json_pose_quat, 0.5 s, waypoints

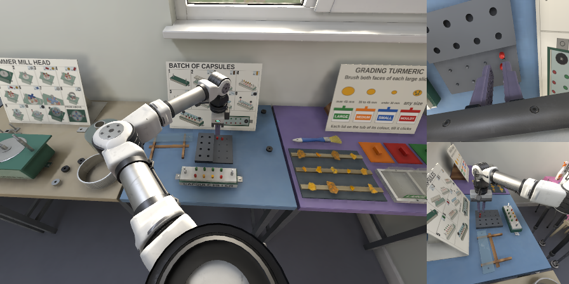R 789 11 72, 0 0 -100, 100 0 0, 15. Base. Camera 248 4 624, 65 3 -76, 5 -100 0
{"arm": {"position": [0.789, 0.011, 0.072], "rotation": [0.001, -0.706, -0.708, 0.002], "gripper": 0.015}, "base": [0.000, 0.000, 0.000]}

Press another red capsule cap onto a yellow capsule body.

{"arm": {"position": [0.796, 0.011, 0.045], "rotation": [-0.001, -0.706, -0.708, -0.002]}}
